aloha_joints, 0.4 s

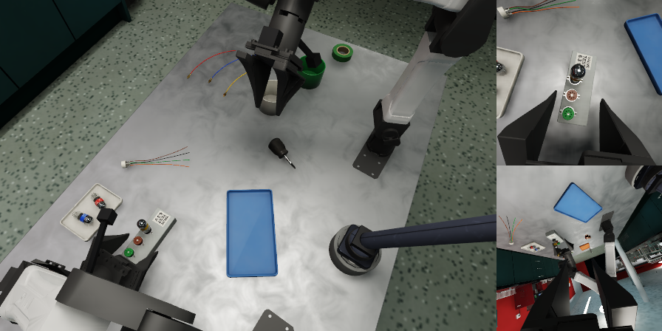R joints 28 -1 86 74 43 -49, 281 -68 1090, -13 77 -63, -98 -1 18, 42. L joints -16 22 112 56 56 76, 379 257 888, 3 -57 -82, -100 -9 3, 75. Camera 105 271 1546, 26 -40 -88, -82 -57 2
[-0.284, 0.376, 1.954, 0.975, 0.980, 1.334, 1.00, 0.485, -0.023, 1.509, 1.284, 0.744, -0.850, 0.56]

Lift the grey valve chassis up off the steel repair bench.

[-0.275, 0.420, 2.008, 0.868, 0.961, 1.347, 1.00, 0.485, -0.023, 1.508, 1.284, 0.744, -0.851, 0.56]
